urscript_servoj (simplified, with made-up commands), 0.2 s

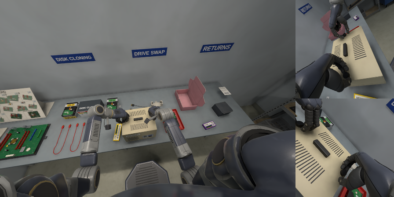R joints 47 -3 -57 99 1 -61 -6, 448 -109 995, -1 0 -100, 97 25 -1, 23, tips 16 28 125, 25 66 126, 7 66 125, -10 42 59, -22 41 53. L joints 21 15 -25 82 41 -82 -69, 453 110 994, 0 0 -100, -32 95 0, 21, tips 18 -30 124, 24 -65 125, 7 -66 125, -10 -43 56, -22 -42 51. Torso joints 824. Base. Head -10 52. Camera 106 -11 1679, 61 -11 -79, -17 -98 0
right: servoj([0.8123, -0.0456, -0.9896, 1.7226, 0.0220, -1.0587, -0.0972])
right: rq_move(194)
right: set_thumb([0.016, 0.028, 0.125])
right: set_index([0.025, 0.066, 0.126])
right: set_middle([0.007, 0.066, 0.125])
right: set_ring([-0.010, 0.042, 0.059])
right: set_little([-0.022, 0.041, 0.053])
left: servoj([0.3719, 0.2663, -0.4311, 1.4351, 0.7092, -1.4331, -1.1965])
left: rq_move(200)
left: set_thumb([0.018, -0.030, 0.124])
left: set_index([0.024, -0.065, 0.125])
left: set_middle([0.007, -0.066, 0.125])
left: set_ring([-0.010, -0.043, 0.056])
left: set_little([-0.022, -0.042, 0.051])
set_torso([0.824])
set_base([0.000, 0.000, 0.0000])
set_head([-0.1742, 0.9077])

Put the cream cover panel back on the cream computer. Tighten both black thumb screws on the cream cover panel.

right: servoj([0.8190, 0.0742, -0.9326, 1.6556, 0.4026, -1.1536, -0.5902])
right: set_index([0.024, 0.066, 0.126])
right: set_ring([-0.010, 0.041, 0.062])
right: set_little([-0.021, 0.040, 0.056])
left: servoj([0.3473, 0.1193, -0.4081, 1.5846, 0.5174, -1.2438, -0.8372])
left: rq_move(205)
left: set_thumb([0.019, -0.033, 0.124])
left: set_middle([0.007, -0.067, 0.125])
left: set_ring([-0.011, -0.044, 0.055])
left: set_little([-0.021, -0.041, 0.051])
set_base([0.000, 0.000, -0.0002])
